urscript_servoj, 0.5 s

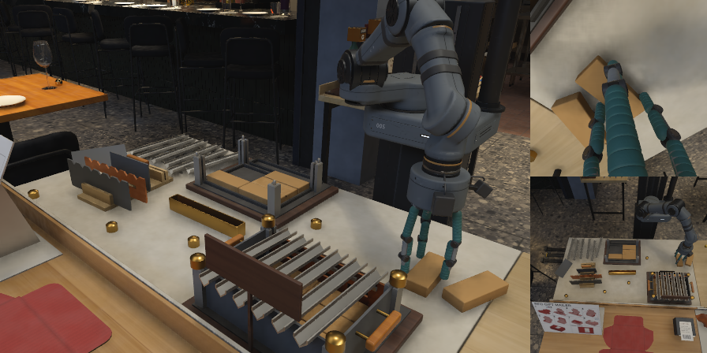R joints 27 -78 50 89 -13 47 38, 469 253 30, 1 0 -100, 1 -100 0, 68. Torso joints 722. Base. Camera 1213 502 544, -68 -60 -41, -67 75 0
servoj([0.4749, -1.3577, 0.8682, 1.5613, -0.2230, 0.8231, 0.6622])
rq_move(119)
set_torso([0.722])
set_base([0.000, 0.000, 0.0000])

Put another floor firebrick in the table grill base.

servoj([0.6359, -1.4525, 0.6831, 1.6863, -0.2503, 0.8883, 0.7536])
rq_move(135)
